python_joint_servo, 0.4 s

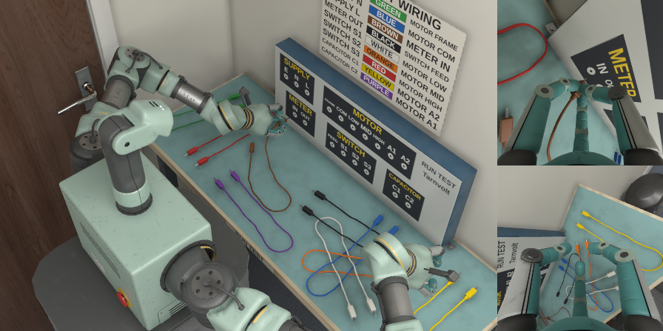R joints 102 77 -103 132 78 -82 -89, 489 -371 200, 64 -6 -77, -76 6 -64, 30, tips 0 -23 146, 20 11 146, -20 11 147. L joints 82 52 -111 108 28 -62 -68, 630 285 74, 82 0 -57, 57 0 82, 3, tips 0 6 141, 11 -3 144, -11 -2 144. Torso joints 395. Base. Camera -261 -752 1411, 40 54 -75, 78 -62 -3
right.servo_j([1.780, 1.348, -1.798, 2.308, 1.355, -1.423, -1.556])
right.gripper.move(0.030)
right.move_thumb(0.000, -0.023, 0.146)
right.move_index(0.020, 0.011, 0.146)
right.move_middle(-0.020, 0.011, 0.147)
left.servo_j([1.425, 0.907, -1.941, 1.885, 0.493, -1.074, -1.179])
left.gripper.move(0.003)
left.move_thumb(0.000, 0.006, 0.141)
left.move_index(0.011, -0.003, 0.144)
left.move_middle(-0.011, -0.002, 0.144)
torso.move(0.395)
base.move(0.000, 0.000, 0.000)

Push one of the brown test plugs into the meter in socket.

right.move_middle(-0.020, 0.011, 0.146)
left.servo_j([1.423, 0.893, -1.940, 1.842, 0.475, -1.032, -1.195])
left.gripper.move(0.027)
left.move_thumb(0.000, -0.005, 0.135)
left.move_index(-0.027, 0.011, 0.109)
left.move_middle(0.028, 0.010, 0.109)
